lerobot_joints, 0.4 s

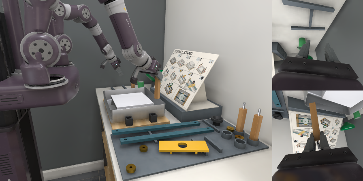R joints -9 8 46 104 -35 -34 15, 515 -44 222, 68 43 -59, -54 84 0, 19. L joints 40 -2 80 67 -101 -1 66, 425 490 146, 45 36 -82, -16 93 33, 50. Torso joints 767. Base. Camera 192 -804 406, 26 92 -30, 96 -27 -1
{"right_j1.pos": -9.0, "right_j2.pos": 8.0, "right_j3.pos": 46.1, "right_j4.pos": 103.6, "right_j5.pos": -35.0, "right_j6.pos": -34.1, "right_j7.pos": 15.4, "right_grip.pos": 21, "left_j1.pos": 39.8, "left_j2.pos": -2.1, "left_j3.pos": 79.7, "left_j4.pos": 66.8, "left_j5.pos": -101.3, "left_j6.pos": -0.6, "left_j7.pos": 66.0, "left_grip.pos": 53, "t1.pos": 766.7, "forward.pos": 0.0, "left.pos": 0.0, "turn_left.pos": 0.0}

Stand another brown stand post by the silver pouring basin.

{"right_j1.pos": -20.1, "right_j2.pos": 10.6, "right_j3.pos": 43.0, "right_j4.pos": 104.1, "right_j5.pos": -46.8, "right_j6.pos": -36.3, "right_j7.pos": 20.1, "right_grip.pos": 0, "left_j1.pos": 39.8, "left_j2.pos": -2.0, "left_j3.pos": 79.6, "left_j4.pos": 66.8, "left_j5.pos": -101.4, "left_j6.pos": -0.6, "left_j7.pos": 66.0, "left_grip.pos": 53, "t1.pos": 766.7, "forward.pos": 0.0, "left.pos": -0.1, "turn_left.pos": 0.0}
